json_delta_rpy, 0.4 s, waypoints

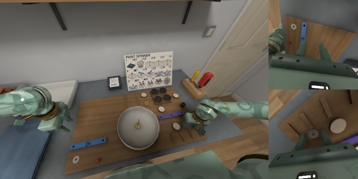R 272 -401 24, -1 0 -100, 34 94 0, 49. L 356 263 169, 0 -1 -100, 100 -1 0, 42. Base. Head -12 47. Camera 127 -16 603, 67 -14 -73, -20 -98 0

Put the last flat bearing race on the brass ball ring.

{"right": {"position": {"x": 0.2, "y": -0.1, "z": -0.4}, "rotation": {"roll": 0.1, "pitch": 0.0, "yaw": 0.1}, "grip": 0.41}, "left": {"position": {"x": 0.1, "y": 0.0, "z": 0.2}}}
